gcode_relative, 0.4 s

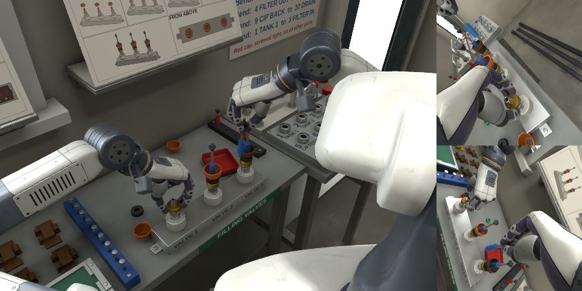R 533 48 1053, 24 6 -97, 20 97 11, 0, tips 15 41 124, 24 51 125, 6 53 125, -10 42 60, -21 40 54. L 457 209 907, -1 0 -100, -48 88 0, 27, tips 15 -23 125, 24 -65 126, 6 -67 126, -10 -40 66, -21 -39 59. Base. Camera -88 152 1484, 79 -6 -61, -8 -100 0

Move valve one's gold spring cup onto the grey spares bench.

T2 G91 G1 X0.2 Y0.1 Z11.2 A0.0 B0.0 C0.0 S10.0
T2 M100 (thumb) 1.1 -7.0 -1.0
T2 M100 (index) -0.7 1.1 0.0
T2 M100 (middle) 0.1 3.9 -1.0
T2 M100 (ring) 0.0 0.1 -2.5
T2 M100 (little) 0.1 0.4 -2.5
